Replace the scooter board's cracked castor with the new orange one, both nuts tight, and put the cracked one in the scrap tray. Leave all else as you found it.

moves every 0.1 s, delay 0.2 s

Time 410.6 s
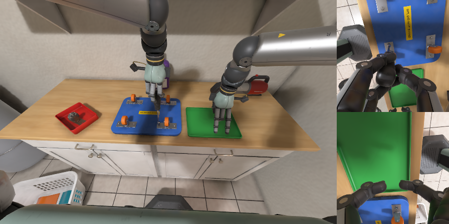C548 R554606340499600499495499400020t500480629i523602629m500518631r477599632e603509288 L484578346497600503533498594024t500510644i523497647m500469646r477511640e432485291

L500502498500527500500e500501500
L501499497500527500500e497503503
L501499496500526500500r500499500
L500499496500525500500
L500499497501516500500r500498501
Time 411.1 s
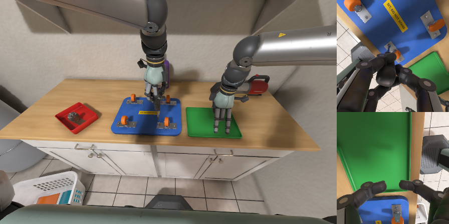C548 R554606339499600499495499400020t500480629i523602629m500518631r477599632e603509287 L485578345499600504574498567024t500510644i523497647m500469646r477511640e430485291

hold
L500499499500502499500
hold
hold
L499499498500510500500r500501500e500502503
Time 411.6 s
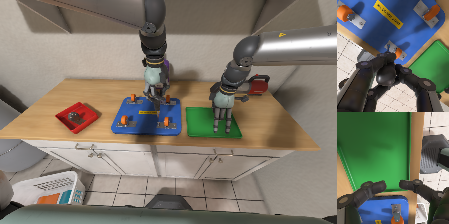C548 R554606340499600499495499400020t500480629i523602629m500518631r477599632e603509287 L485579345500600505586497552024t500510644i523497647m500469646r477510640e429485290

L500499497500518500500e497505505
L500499497501521500500r500499501
L500499497501520500500t500487494i500510494
L500499498500513500500
hold
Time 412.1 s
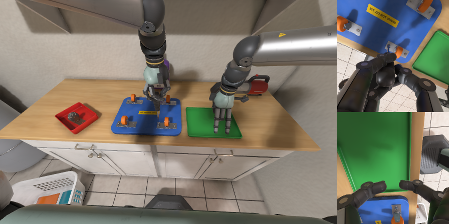C548 R554606339499600499495499400020t500480629i523602629m500518631r477599632e603509287 L485578344501600505595497530023t500509644i523498647m500469646r477512639e428485291

hold
L499499498
L499499498500503500500
L499499497500510500500
L500499497500517500500
L500499496500520500500i500499500m500526492r500495503e496504505
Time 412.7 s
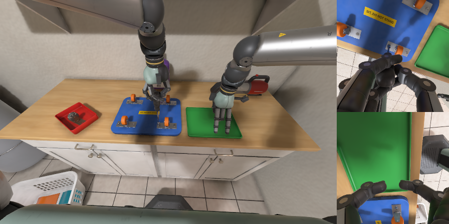C548 R554605339499600499495499400020t500480629i523602629m500518631r477599632e603509287 L485578344501600504597498523023t500509644i523507641m500469646r477513639e428485290

L499499497500520499500e494505506
L499499498500513499500r500499501
hold
L500500499500502500500
hold
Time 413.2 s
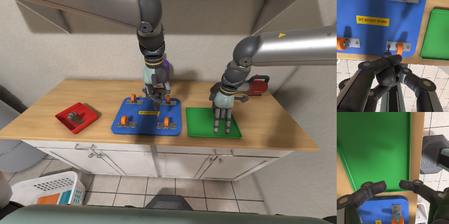C548 R554606339499600499495499400020t500480629i523602629m500518631r477599632e603509287 L485578343503600504600497495024t500510645i523506641m500469646r477510641e426485291

L499499499500504500500
L499499498501512500500
L499500497501519500500m500525492r500501499
L499499497500514500500
Lt500487494m500525493r500499500
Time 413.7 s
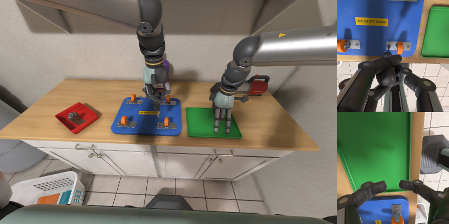C548 R554606340499600499495499400020t500480629i523602629m500518631r477599632e603509287 L485578343503600504599498488024t500510645i523506641m500468646r477510641e426485290

L500499499500503500500
hold
hold
L499499498500510499500t500486494r500501500e497504504
L499499498500516499500e495506506
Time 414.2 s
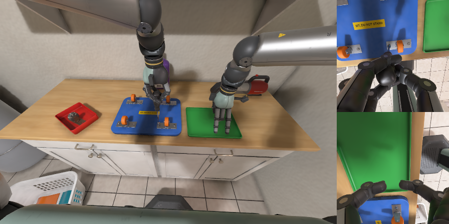C548 R554606340499600499495499400020t500480629i523602629m500518631r477599632e603509287 L485578343503600503597498476025t500510645i523506641m500468646r477510641e427485290

L499500498501513500500
hold
Lt500485493i500501500m500524493r500499500
hold
L499500499500503500500
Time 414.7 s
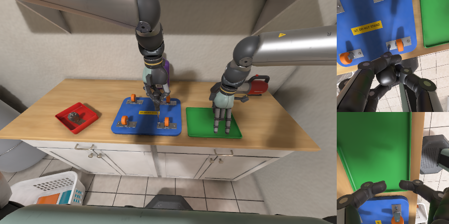C548 R554606340500600499495499400020t500480629i523602629m500518631r477599632e603509287 L485578343504600503593498463025t500511645i523506641m500468646r477511641e425486291

L499500499500506500500
L499500499500508500500
L499500499500501500500m500522494r500499501
L500500500500492500500
L500500500500487500500m500525493
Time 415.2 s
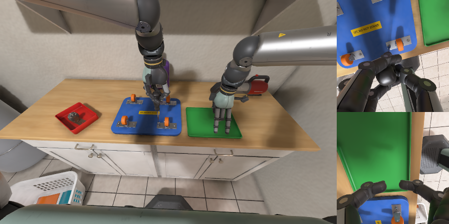C548 R554606340499600499495499400020t500480629i523602629m500518631r477599632e603509287 L485578343504600503591498460025t500511645i523506642m500468646r477511641e425485291

L500499500500486500500
L499498500500490500500
L499496500501495500500
L499493499501498500500
L499490498
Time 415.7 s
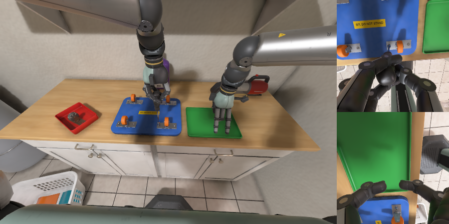C548 R554606340499600499495499400020t500480629i523602629m500518631r477599632e603509287 L485578343503600503598498480025t500511645i523507641m500468646r477510641e425486292

L500489498
L500489499500496500500
L499484501500479500500
L499478503500462500500
L499474503500454500500
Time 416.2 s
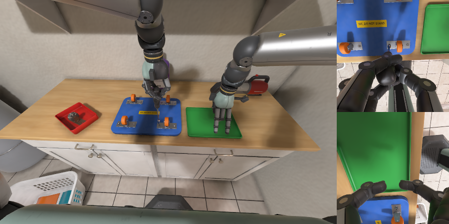C548 R554606340499600499495499400020t500480629i523602629m500518631r477599632e603509287 L485573343503600504599498488025t500511645i523507641m500469646r477510641e425485290

L500474502500453500500
L502478502500452500500e516498500
L506482501500452500500e521496497
L512489501500452500500e527495496
L518494500500452500500e529499500
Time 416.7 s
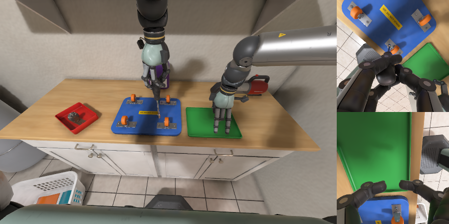C548 R554606340500600499495499400020t500480629i523602629m500518631r477599632e603509287 L486561345499600505574498567025t500511645i523507641m500469646r477510641e430484290

L520497499500452500500e529502502
L520499498500453500500e528503501
L520499497500452500500e528503500
L518500496500453500500e524503500
L513506496500453500500e515506504
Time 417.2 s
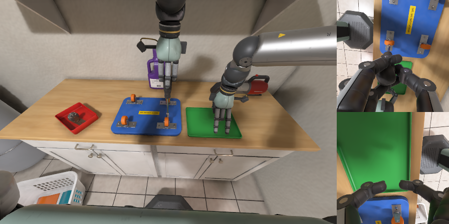C548 R554606339499600499495499400020t500480629i523602629m500518631r477599632e603509287 L496559346495600502493498600025t500511645i523507641m500469646r477510641e444483288

L507512495500452500500e506509509
L501518496500451499500e495510513
L497523496500452499500e488512516
L496523495500453500500e487512516
L497522494500453500500e487513516
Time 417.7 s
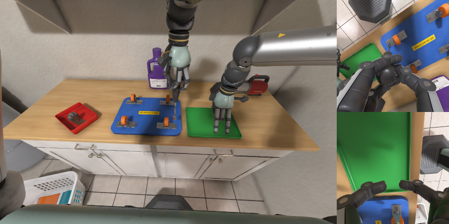C548 R554606340499600499495499400020t500480629i523602629m500518631r477599632e603509287 L501565344496600498417498556025t500511645i523507641m500469646r477510641e449486291

L498516494501452500500e488510512
L499510494500455500500e490509510
L499504496500473499500e494506507
L499501498500490499500
hold
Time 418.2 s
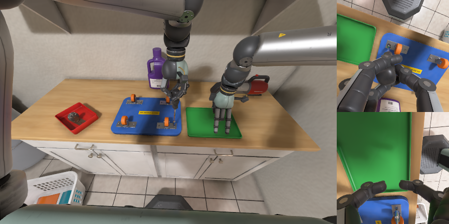C548 R554606339499600499495499400020t500480629i523602629m500518631r477599632e603509287 L501574342499600495403497476025t500511645i523507641m500469646r477510641e442491298

hold
L500501499500500500500
L500502500499500500500
L500502500
L499501500
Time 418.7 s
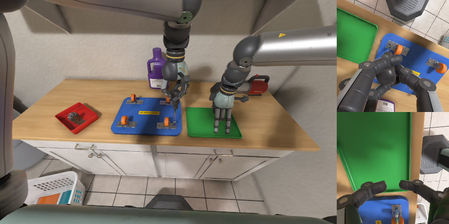C548 R554606339499600499495499400020t500480629i523602629m500518631r477599632e603509287 L501575342499600495404498473025t500511645i523507641m500469646r477510641e441492299

L499503499
L499504499500502500500
L498503499500511500500
L498503501500523500500
L499503503500538500500
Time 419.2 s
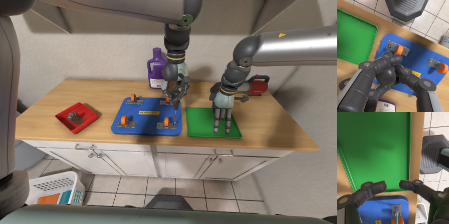C548 R554606340499600499495499400020t500480629i523602629m500518631r477599632e603509287 L502576342499600494403498476024t500510645i523507641m500468646r477510641e442493300

L500503503500550501500e517491488
L501503503500556501500
L501503503500558501500
L502503502500557500500
L502503501500556500500
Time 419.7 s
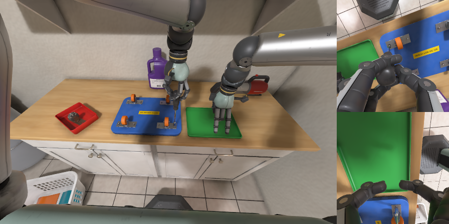C548 R554606340499600499495499400020t500480629i523602629m500518631r477599632e603509288 L502576344495600497416498555024t500510645i523507641m500468646r477510641e448489295

L502503500501557500500t500487494
L503503500501557500500e504497495
L504503499500557500500e501499499
L504503498500557500500e499499500
L502503497501557500500e496500501
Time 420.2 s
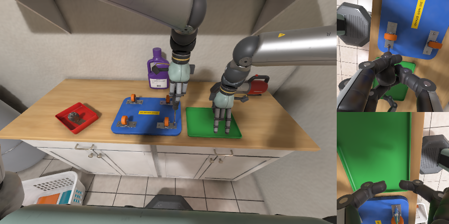C548 R554606340499600499495499400020t500480629i523602629m500518631r477599632e603509288 L504576346495600503505497600024t500510645i523507641m500468646r477510641e451484289

L502503495501557500500e494500501
L501503494500558500500e494499501
L501503494500558500500e493500502
L500503494500557500500e490502505
L499503494500557500500e490502504
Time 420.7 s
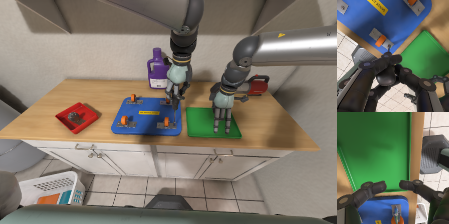C548 R554606340499600499495499400020t500480629i523602629m500518631r477599632e603509288 L506576344500600505589498545024t500510645i523507641m500468646r477510641e449483287

L498503494500557500500e492501503
L497503493500558500500e492502504
L496503494500558500500e495500501
L495503495500556500500e501497495
L494503496499557500500e505495492
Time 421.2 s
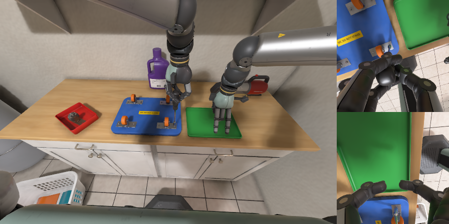C548 R554606340499600499495499400020t500480629i523602629m500518631r477599632e603509288 L506576342505600503583498444024t500510645i523507641m500468646r477510641e444483288

L494503497499552500500
L496501498
L498500498500503500500
L499498499500496500500
L499496498500495499500
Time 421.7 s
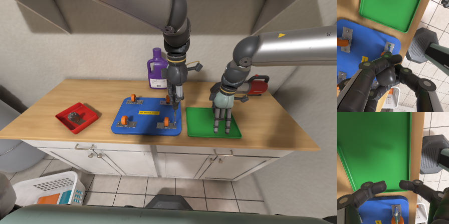C548 R554606340499600499495499400020t500480629i523602629m500518631r477599632e603509288 L504576340505600499521497402024t500510645i523507641m500468646r477510641e446480284

L501496499500483499500
L502497499500467500500e493509514
L502499500500455500500
L502499502500449500500
L502499503500446500500
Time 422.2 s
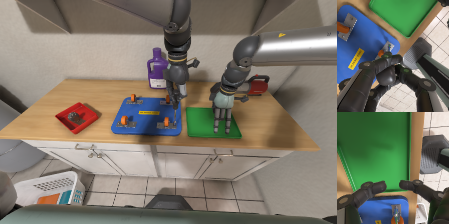C548 R554606340499600499495499400020t500480629i523602629m500518631r477599632e603509287 L505575340506600501555497416024t500510645i523507641m500469646r477510641e443481286

L502499502500445500500
L501499503500445500500
L499499503500444500500
L498500503500446500500
L497500503500445500500
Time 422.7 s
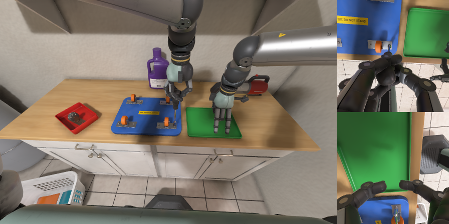C548 R554606340499600499495499400020t500480629i523602629m500518631r477599632e603509287 L507575343503600505600497503024t500510645i523507641m500469646r477510641e442487293

L497499503500445500500e510507506
L496499502500446500500
L495499501500446501500e510506504
L494499501500445501500e510504502
L494499500500444500500e508501500
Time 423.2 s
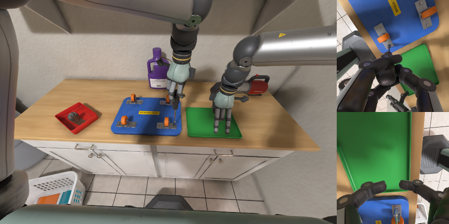C548 R554606339499600499495499400020t500480629i523602629m500518631r477599632e603509287 L505575345497600505550497587024t500510645i523507641m500469646r477510641e445491297

L494499499500445500500e505500500
L494499498500445500500e504500500
L494499497500446500500e502501501
L495499496500446500500e499502501
L496499495500445500500e497502501
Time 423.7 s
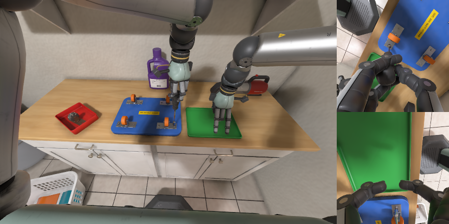C548 R554606339499600499495499400020t500480629i523602629m500518631r477599632e603509287 L503576345494600500451497587024t500510645i523507641m500469646r477510641e447492297

L496499494500445500500e495501502
L497499494500445500500e493503504
L498499494500446500500e492503504
L499499495500445500500e492503503
L500499495500445500500e490504504
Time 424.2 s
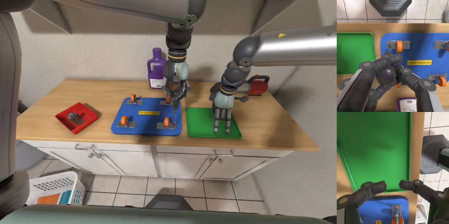C548 R554606339499600499495499400020t500480629i523602629m500518631r477599632e603509287 L501575343497600495400497503024t500510645i523507641m500469646r477510641e445492298

L501499494500449499500e490505505
L500499496500469499500e493503503
L499499498500489500500
hold
hold
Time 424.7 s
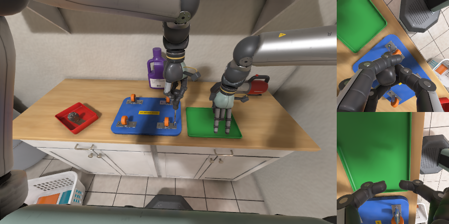C548 R554606339499600499495499400020t500480629i523602629m500518631r477599632e603509287 L502575341502600494428497431024t500510645i523507641m500469646r477510641e439493300

L499499499501500499500
L499500499
hold
hold
L500500498
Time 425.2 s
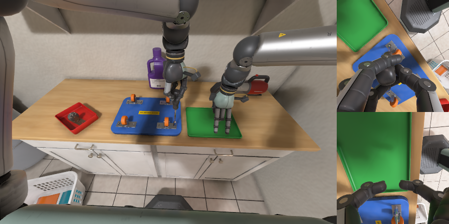C548 R554606339499600499495499400020t500480629i523602629m500518631r477599632e603509287 L502576341502600495428498430024t500510645i523507641m500469646r477510641e439493300

L499501498
L499503499
L499504499500502500500
L498504500500511500500
L497503501500523500500
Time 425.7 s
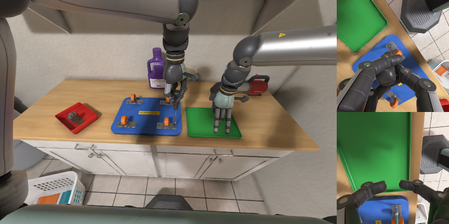C548 R554606339499600499495499400020t500480629i523602629m500518631r477599632e603509287 L502576341502600495428498431024t500510645i523507641m500469646r477510641e439494300

L497503502500538501500
L497504503500551501500e516491490
L498503504500556500500e518489488
L499503504500558500500e518490487
L500504504500558500500e519492487
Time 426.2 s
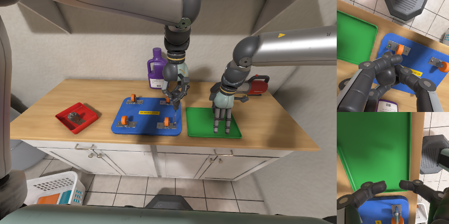C548 R554606340499600499495499400020t500480629i523602629m500518631r477599632e603509288 L502577343499600495401498487024t500510645i523507641m500468646r477510641e443491297

L501504503500558501500
L501503503500558501500e514496492
L502503502500559500500e508499497
L503504501500558500500e505501500
L503504500501558500500e503501500
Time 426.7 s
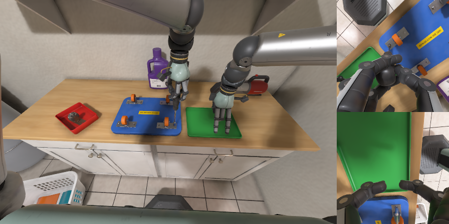C548 R554606340499600499495499400020t500480629i523602629m500518631r477599632e603509288 L503576345495600498441498580024t500510645i523507641m500468646r477510641e451485290

L504503499501558500500e502500500
L503503498500558500500e500500500
L503504497500557500500e498500500
L502503496501557500500e497499499
L501503495501557500500e494499501
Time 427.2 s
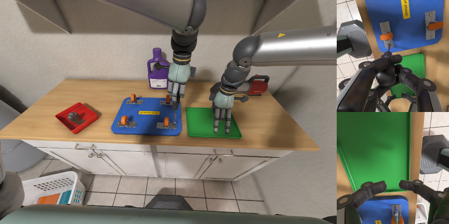C548 R554606340499600499495499400020t500480629i523602629m500518631r477599632e603509288 L505576346497600503543499590024t500510645i523507641m500468646r477510641e451484289

L501504494501558500500e492500503
L500504493500558500500e493500502
L499503493500558500500e492500502
L498503494500558500500e490502504
L497504494500558500500e493500501
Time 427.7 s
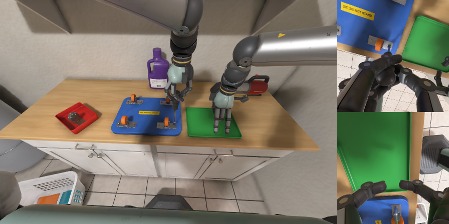C548 R554606340499600499495499400020t500480629i523602629m500518631r477599632e603509288 L507577343501600505600499507024t500510645i523507641m500468646r477510641e448483288

L495503494500558500500e499496495
L495503495499558500500e500497496
L494503496499557500500e500499499
L494503497499552500500
L495502498500530500500
